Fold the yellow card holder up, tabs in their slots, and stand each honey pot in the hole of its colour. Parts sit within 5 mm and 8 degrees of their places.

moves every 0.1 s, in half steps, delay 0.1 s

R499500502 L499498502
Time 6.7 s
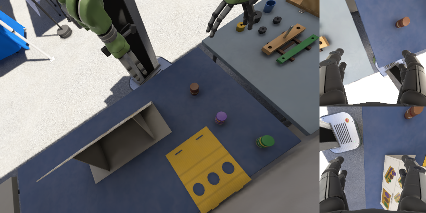C565 R446613348511599498557493418126t518426647i518574647m482574647r482426647e393582401 L544613373487597480403483481126t518574647i518426647m482426647r482574647e498572437

hold
hold
hold
R497498501
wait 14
B503501494
B509505481
B517509463
B524512448
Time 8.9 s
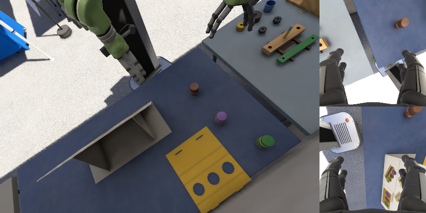C565 R445612347511599498555492417126t518426647i518574647m482574647r482426647e394582402 L543612370487597480403484483126t518574647i518426647m482426647r482574647e499572435

B528513441
B529513440
B526512446
B519509459
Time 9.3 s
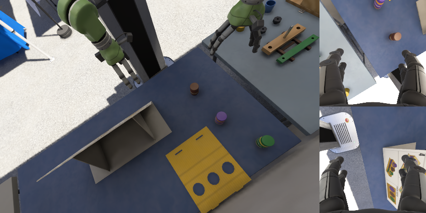C565 R442613339510599496540493409126t518426647i518574647m482574647r482426647e400582402 L543613346483597483401483500126t518574647i518426647m482426647r482574647e509572417

B510505476
hold
hold
hold
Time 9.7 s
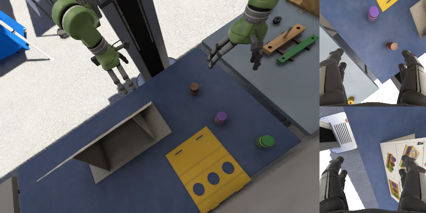C565 R439613336510599496532493406126t518426647i518574647m482574647r482426647e402582403 L540613334482597484402483508126t518574647i518426647m482426647r482574647e512572409

hold
L503504496
hold
hold
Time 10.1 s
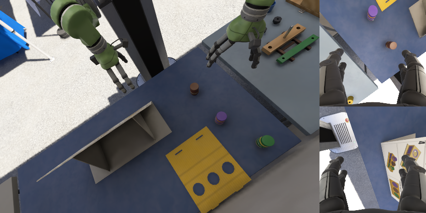C565 R438613337510599496532493406126t518426647i518574647m482574647r482426647e402582403 L539613335482597484402483508126t518574647i518426647m482426647r482574647e512572409

hold
hold
hold
R500504500 L500504500
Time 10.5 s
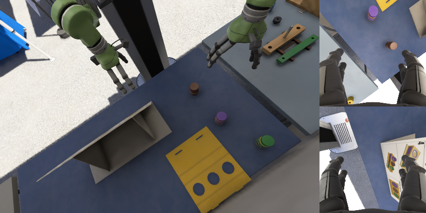C565 R439613336510599496532493406126t518426647i518574647m482574647r482426647e402582403 L539613335482597484402483508126t518574647i518426647m482426647r482574647e512572409

R500516500e500516498 L500516500e500516498
R500532502e500532500 L500532502e500532500
R500542502e500542500 L500542502e500542500
R500540502e500542500 L500538502e500542500
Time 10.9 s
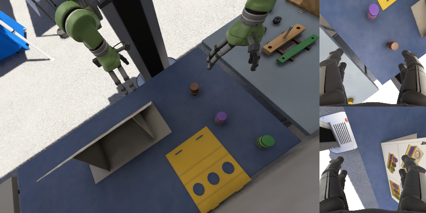C565 R439617336510599496532493406126t518426647i518574647m482574647r482426647e402585403 L539617335482597484402483508126t518574647i518426647m482426647r482574647e512576409

R500530502e500532498 L498528502e500534498
Re501518496 L498514502
R498502502
L500498502
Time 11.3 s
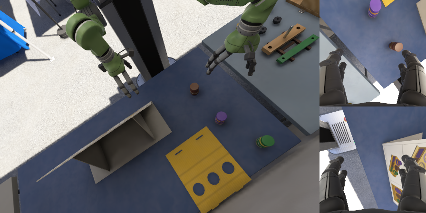C565 R439623336510599496532493406126t518426647i518574647m482574647r482426647e402592403 L539623335482597484402483508126t518574647i518426647m482426647r482574647e512583409

hold
hold
L487504502494496497500t500498500i500502500m500502500r500498500
L475506504489492496500t500492500i500508500m500508500r500492500
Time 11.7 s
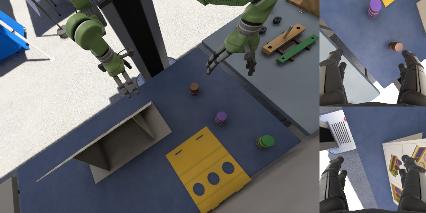C565 R439623336510599496532493406126t518426647i518574647m482574647r482426647e402593403 L539623335483597483402484507126t518574647i518426647m482426647r482574647e512583409

L464508506485488493500t500488500i500512500m500512500r500488500
L458510505483484493500t500489500i500511500m500511500r500489500
L455510504481484492500t500492500i500511500m500511500r500489500
L457512504481484492500t500494500i500511500m500511500r500489500
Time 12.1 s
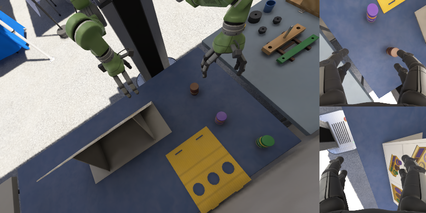C565 R438623336510599496532493406126t518426647i518574647m482574647r482426647e402593403 L531626335490595471401489499106t518561647i518439647m482439647r482561647e505589417

L457514504481484492500t500495500i500511500m500511500r500489500
L455516504481484492500t500495500i500511500m500511500r500489500
L455518504479484490500t500493500i500511497m500511497r500489497
L454522506479484490500t500492500i500511493m500511493r500489493
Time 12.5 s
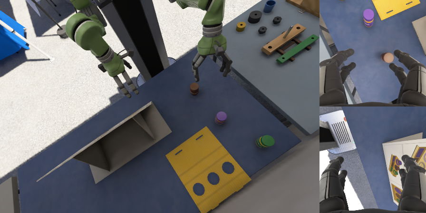C565 R438623336510599496532493406126t518426647i518574647m482574647r482426647e402593402 L522629335500590457401495488087t518554647i518452647m482452647r482548647e498596429

L452524505481484492500t500491499i500511488m500511488r500489488
L455526504481486492500t500491497i500505493m500505493r500495493
L457528504481486492500t500491493i500503494m500503494r500497494
L459528503483486493500t500492492
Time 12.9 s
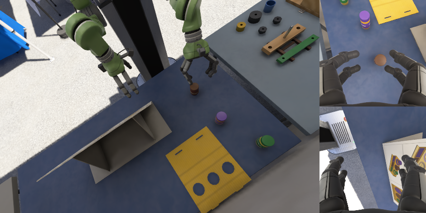C565 R438623336510599496532493406126t518426647i518574647m482574647r482426647e402593402 L512634335512583445403499477063t518543645i518464637m482464637r482536637e493602442

L467522502487490496500t500495493
L479514502491494496500t500496494
L489506502t500497501i500506499m500506499r500494499
L496502501498500500500t500501501i500501500m500501500r500499500
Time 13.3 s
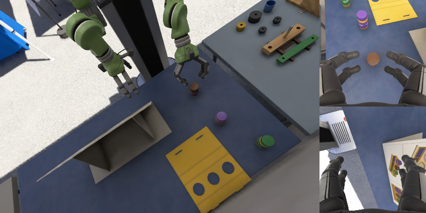C565 R438623336510599496532493406126t518426647i518574647m482574647r482426647e402593402 L507638336519577439405500470054t518535636i518465634m482465634r482535634e492604449

Lt500499500i500501500m500501500r500499500
Lt500500497i500497501m500497501r500503501
L502502500
L504516491t500500498
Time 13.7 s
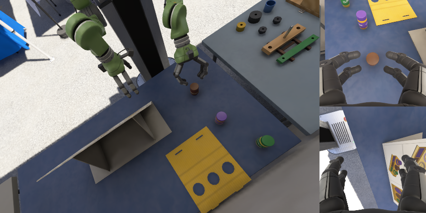C565 R438623336510599496532493406126t518426647i518574647m482574647r482426647e402593402 L506638335519577439405500470052t518535636i518466635m482466635r482534635e492604450

L508530479t500498497i500502496m500502496r500498496
L509536471t500498498i500502499m500502499r500498499
L509538471t500495498i500507498m500507498r500493498
L508532477t500497497i500504498m500504498r500496498
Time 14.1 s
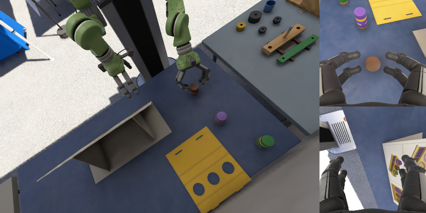C565 R438623336510599495532493406126t518426647i518574647m482574647r482426647e402593402 L508645331519577439405500470050t518533633i518467633m482467633r482533633e492606446

L505522485t500492498i500508498m500508498r500492498
L501510492t500492498i500508498m500508498r500492498
L500502498t500493500i500506499m500506499r500494499
Lt500495500i500506500m500501500r500500499
